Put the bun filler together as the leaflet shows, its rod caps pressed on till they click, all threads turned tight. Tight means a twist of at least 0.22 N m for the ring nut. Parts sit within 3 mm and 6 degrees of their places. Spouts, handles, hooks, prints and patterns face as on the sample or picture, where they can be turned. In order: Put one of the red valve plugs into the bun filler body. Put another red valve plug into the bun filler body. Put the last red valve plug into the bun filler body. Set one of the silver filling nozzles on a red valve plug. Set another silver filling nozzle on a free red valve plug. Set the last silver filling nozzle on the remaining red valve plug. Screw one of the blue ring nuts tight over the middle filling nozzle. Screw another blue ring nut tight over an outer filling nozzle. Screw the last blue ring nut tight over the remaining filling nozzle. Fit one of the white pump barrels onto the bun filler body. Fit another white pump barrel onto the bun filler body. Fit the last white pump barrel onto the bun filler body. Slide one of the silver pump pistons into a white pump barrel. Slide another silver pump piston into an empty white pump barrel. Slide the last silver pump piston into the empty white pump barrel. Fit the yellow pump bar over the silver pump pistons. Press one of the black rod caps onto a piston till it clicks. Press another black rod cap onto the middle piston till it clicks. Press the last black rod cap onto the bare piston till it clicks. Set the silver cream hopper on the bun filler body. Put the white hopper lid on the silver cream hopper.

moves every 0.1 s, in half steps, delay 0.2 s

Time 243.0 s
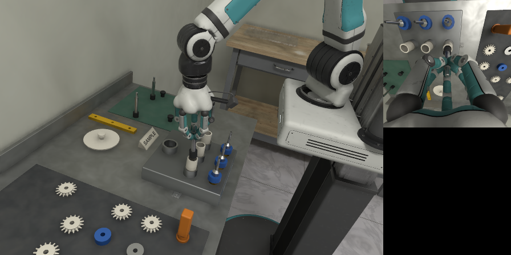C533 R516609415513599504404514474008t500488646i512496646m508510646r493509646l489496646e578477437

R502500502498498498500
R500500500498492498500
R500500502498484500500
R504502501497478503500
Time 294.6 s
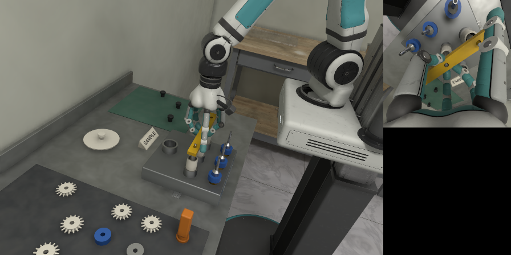C533 R525618433503600494406505535023t500480646i600468640m512515646r488515644l411471645e584474446

R502492500504500499500
hold
hold
hold
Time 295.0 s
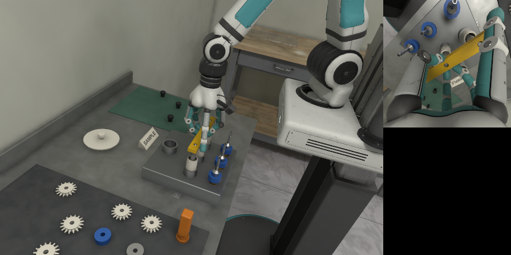C533 R525618433502600493406505535024t500480646i600468640m512515646r487516645l411471645e584474446

hold
R502498502498500500500
hold
R503498503498500500500
hold
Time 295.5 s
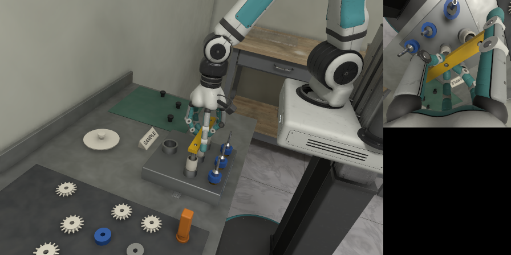C533 R525618433502600492406505535024t500480646i600468640m512515646r487516645l411471645e584474446

R502500502
R502502502
R502504502
R502504502498500500500
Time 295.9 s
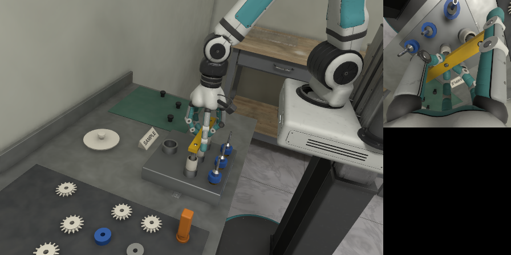C533 R525618433502600492406505535024t500480646i600468640m512515646r487516645l411471645e584474446

R502504502
R502504502
hold
R502502502
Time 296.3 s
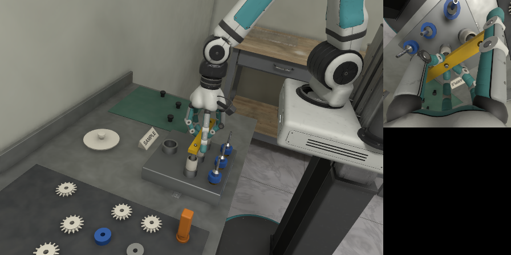C533 R525620433502600491406505534024t500480646i600468640m512515646r488516645l411471645e583475446

R502504502
R502504502
hold
hold
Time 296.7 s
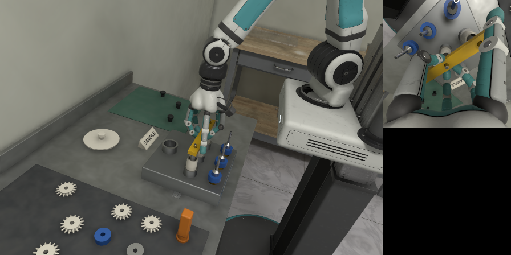C533 R525620433502600491406505534024t500480646i600468640m512515646r488516645l411471645e582475446

Rt500515492m497490495r501493497
Rt500503499m500498500r500499500
Rt500499500m501500500r499500500
Rm501500500r499500500
Rt500500499r499500500
Rt500500499m501501500r499501500
Rt500496500m503503500r497503500
Rt500491500i506498496m506508500r493508500l489496494
Ri506498495m506508500r494508501l484495491
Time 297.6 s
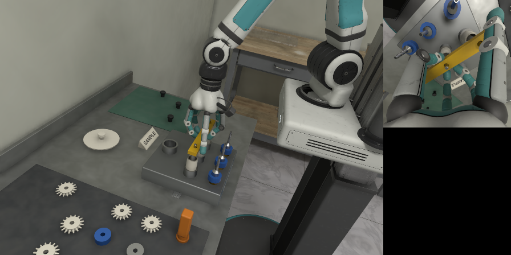C533 R525621433502600491406505534030t500476646i600468640m513518646r487518646l411471645e582475446

Rt500495500m504505500r497505501l485495490
Rt500499500i510497492l487495490
Ri511497491l491497492
R500494502l494498495
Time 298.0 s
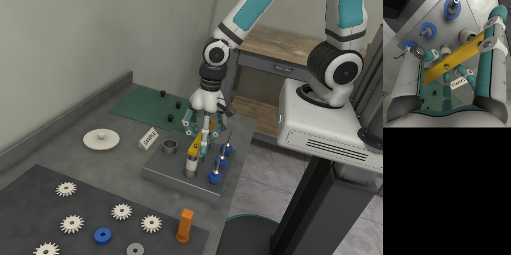C533 R525621433502600491406505534046t500469647i603467638m518525646r481525646l395466635e582475446

R500484502l496499497
R502472502502500502500i502499498
R502462502509500502500
R504460499513500503500
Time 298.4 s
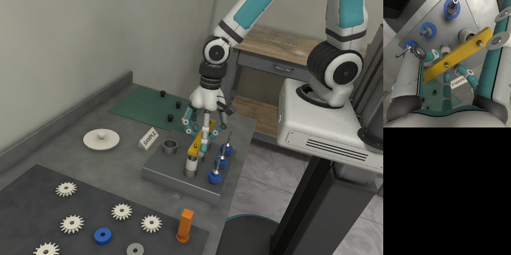C533 R525618433501600491406504535046t500469647i613464630m519525646r482525646l387463629e585474446

R502466500511500504500
R502478502
hold
hold
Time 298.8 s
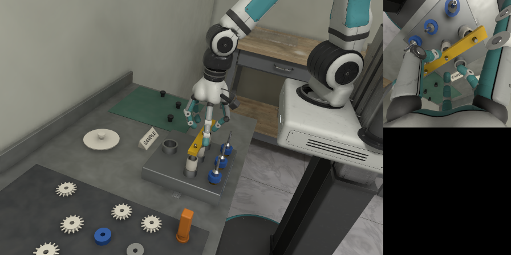C533 R525611433499600499406500535046t500469647i613463629m519525646r482525646l387463629e592472446

hold
R502498502t500499501m501502501r499501501l501500501
Rt500487504i494502505m507511504r492511504l506502505
Rt500468505i485505511m519528505r480527505l515505511
Rt500451501i477507515m529540501r471540501l522507515
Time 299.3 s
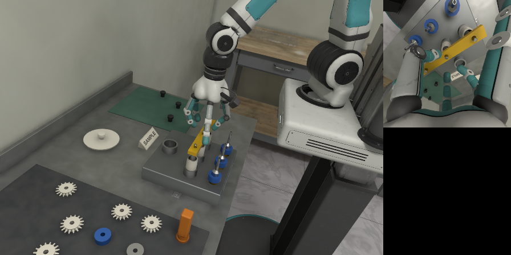C533 R525611433500600499406500535053t500465648i612464630m520528648r480528648l389464631e592472446

Rt500455496i479507512m527537496r473537496l521507512
hold
hold
hold
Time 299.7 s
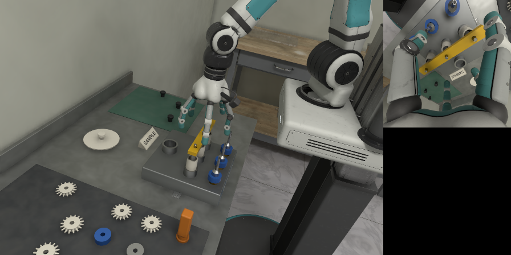C533 R525611433500600498406500535149t500416649i590471645m548566649r452566649l410471645e592472446

hold
R499482506t500508500i496501501m498498500r501498500l504501501
R497468515t500512500i493502500m496495500r504495500l507502500
R489478535t500511499i491503500m495492500r505493499l509503500
